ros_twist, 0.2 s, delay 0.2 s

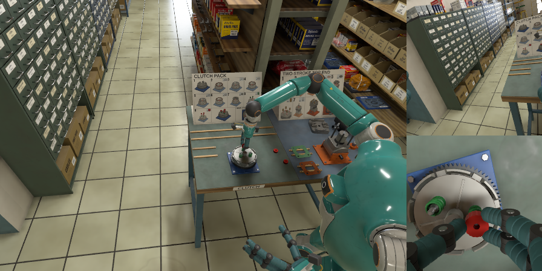R 527 -213 110, 2 -1 -100, 27 -96 2, 14, tips 0 -16 145, 12 15 146, -12 15 146. L 360 334 338, 81 -58 -7, -56 -75 -36, 126, tips 0 75 145, 12 -74 147, -12 -74 147. Base. Camera 445 679 1011, 23 -68 -70, -93 -36 4

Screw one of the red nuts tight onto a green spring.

right_twist: {linear: {x: 0.000, y: 0.000, z: 0.002}, angular: {x: 0.00, y: -0.02, z: -1.40}}
right_gripper: {position: 0.000}
right_thumb: {thumb_x: 0.000, thumb_y: -0.027, thumb_z: 0.013}
right_index: {index_x: 0.000, index_y: 0.024, index_z: 0.010}
right_middle: {middle_x: 0.000, middle_y: 0.023, middle_z: 0.010}
left_twist: {linear: {x: 0.000, y: 0.000, z: 0.000}, angular: {x: 0.00, y: 0.00, z: 0.00}}
left_gripper: {position: 0.126}
left_thumb: {thumb_x: 0.000, thumb_y: 0.000, thumb_z: 0.000}
left_index: {index_x: 0.000, index_y: 0.000, index_z: 0.000}
left_middle: {middle_x: 0.000, middle_y: 0.000, middle_z: 0.000}
cmd_vel: {linear: {x: 0.000, y: 0.000}, angular: {z: 0.00}}
